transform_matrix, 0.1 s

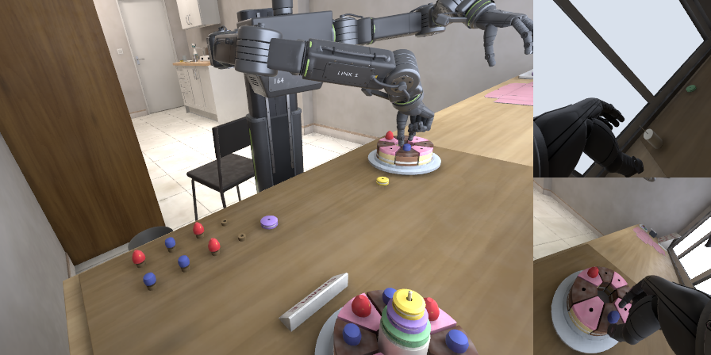R 477 126 99, -6 -1 -100, -25 97 0, 16, tips 13 19 105, 13 60 105, 5 36 62, -9 34 54, -18 33 49. L 544 332 271, 37 2 -93, -93 -5 -37, 60, tips 13 -3 105, 17 -76 105, 4 -75 105, -10 -76 102, -23 -77 91. Base. Camera 1001 -426 369, -85 28 -44, 36 93 -11
right matrix: -0.966 -0.252 -0.062 0.477 -0.251 0.968 -0.014 0.126 0.064 0.002 -0.998 0.099; gripper: 0.016; thumb: 0.013 0.019 0.105; index: 0.013 0.060 0.105; middle: 0.005 0.036 0.062; ring: -0.009 0.034 0.054; little: -0.018 0.033 0.049
left matrix: 0.052 -0.927 0.372 0.544 -0.999 -0.049 0.017 0.332 0.003 -0.373 -0.928 0.271; gripper: 0.060; thumb: 0.013 -0.003 0.105; index: 0.017 -0.076 0.105; middle: 0.004 -0.075 0.105; ring: -0.010 -0.076 0.102; little: -0.023 -0.077 0.091
base: 0.000 0.000 0.000

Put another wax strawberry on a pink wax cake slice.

right matrix: -0.985 -0.158 -0.064 0.485 -0.158 0.987 -0.009 0.079 0.065 0.001 -0.998 0.117; gripper: 0.019; thumb: 0.013 0.017 0.104; index: 0.013 0.062 0.105; ring: -0.009 0.034 0.056; little: -0.017 0.033 0.049
left matrix: 0.052 -0.927 0.372 0.543 -0.999 -0.049 0.018 0.331 0.001 -0.373 -0.928 0.271
